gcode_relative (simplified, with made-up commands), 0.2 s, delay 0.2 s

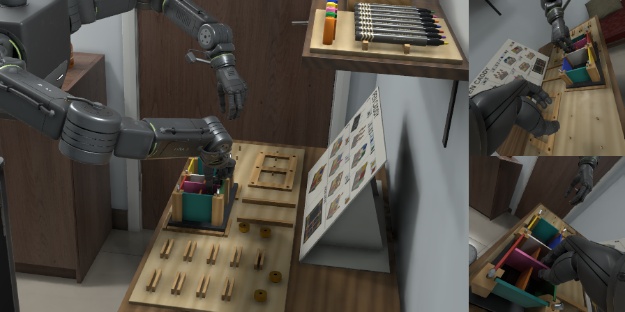R 508 -42 90, -8 3 -100, 12 99 2, 0, tips 11 31 104, 20 42 106, 4 45 105, -9 36 47, -18 35 43. L 504 235 161, 0 0 -100, -63 77 0, 32, tips 13 -17 104, 20 -61 105, 5 -62 106, -9 -34 56, -18 -32 50. Base. Camera 726 -1442 868, -11 89 -44, 99 14 4

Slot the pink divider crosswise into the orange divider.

T1 G91 G1 X-0.2 Y-0.3 Z-3.4
